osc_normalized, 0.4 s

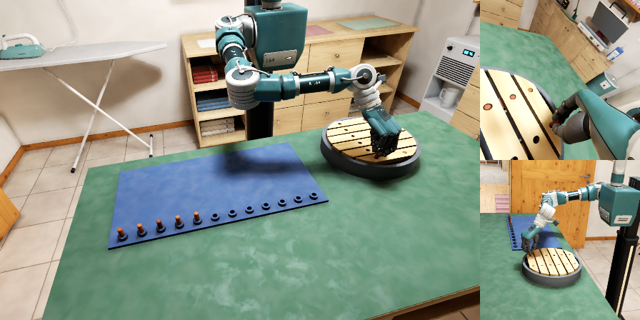R 571 167 92, 0 0 -100, 90 43 0, 4, tips 15 36 124, 24 54 126, 6 56 125, -10 41 61, -22 40 55. Base. Camera 1127 -379 586, -78 17 -61, 24 97 -4

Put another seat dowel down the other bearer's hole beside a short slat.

[-0.012, 0.001, -0.090, 0.003, -0.067, -0.001, 1.00, 0.000, 0.000, 0.000, 0.000, 0.000, 0.000, 0.000, 0.000, 0.000, 0.000, 0.000, 0.000, 0.000, 0.000, 0.000, 0.000, 0.000, 0.000]
